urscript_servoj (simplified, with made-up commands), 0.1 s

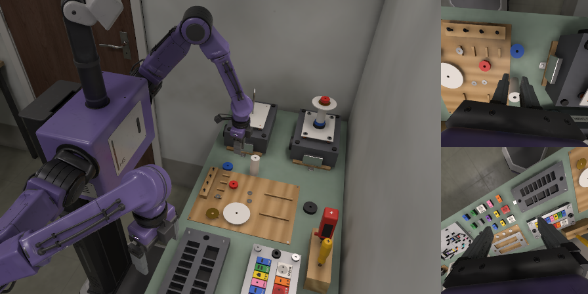R joints 159 79 48 123 64 134 -170, 369 -330 374, 0 0 -100, 29 96 0, 94. L joints 145 4 -13 124 15 -25 -22, 399 330 124, 0 1 -100, 12 99 1, 26. Torso joints 781. Base. Camera 628 -732 1092, -21 72 -66, 96 29 1
right: servoj([2.7793, 1.3725, 0.8369, 2.1397, 1.1232, 2.3433, -2.9714])
right: rq_move(0)
left: servoj([2.5330, 0.0783, -0.2242, 2.1589, 0.2643, -0.4386, -0.3807])
left: rq_move(185)
set_torso([0.781])
set_base([0.000, 0.000, 0.0000])

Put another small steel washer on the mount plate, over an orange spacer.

right: servoj([2.7795, 1.3727, 0.8371, 2.1390, 1.1240, 2.3435, -2.9720])
left: servoj([2.3860, -0.0556, -0.0975, 2.0123, 0.4006, -0.4561, -0.2326])
set_base([0.000, 0.000, 0.0001])
